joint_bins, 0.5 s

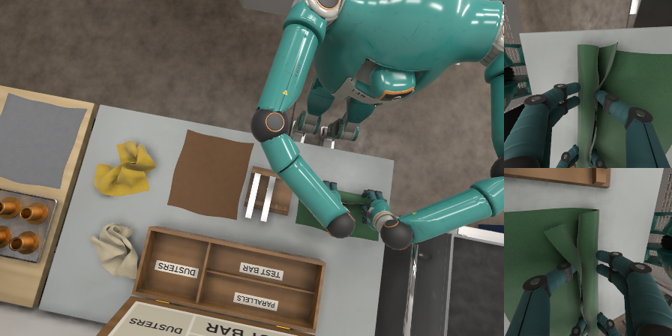R joints 94 34 -85 70 111 -90 -128, 460 -73 877, -39 1 -92, -92 0 39, 23, tips 0 -20 146, 12 20 147, -12 20 147. L joints 96 33 -88 69 -67 89 52, 460 68 878, -39 1 -92, 92 0 -39, 22, tips 0 20 146, 12 -19 147, -12 -19 147. Torso joints 470. Base. Camera 576 -295 1804, -16 -3 -99, -20 98 0

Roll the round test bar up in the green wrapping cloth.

126 114 129 96 133 115 111 45 128 128 128 128 128 128 128 128 128 126 116 129 99 133 139 112 45 128 128 128 128 129 128 128 128 127 128 128 128 128
